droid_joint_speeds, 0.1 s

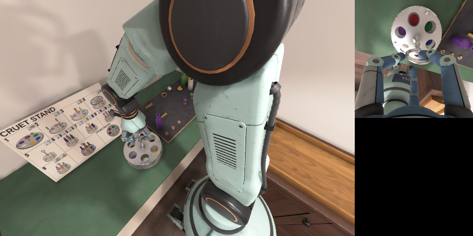R joints -4 4 124 -1 44 105, 350 24 988, -1 0 -100, -18 -98 1, 36, tips 0 -29 145, 25 5 144, -20 12 145. Torso joints 261. Base. Camera 23 154 1503, 41 -47 -78, -76 -65 0

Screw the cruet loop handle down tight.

[0.05, 0.06, -0.09, 0.00, 0.04, -0.80, 0.63, 0.000, -0.020, 0.003, 0.024, 0.028, 0.005, -0.021, 0.009, 0.001, 0.000, 0.000, 0.000, 0.00]
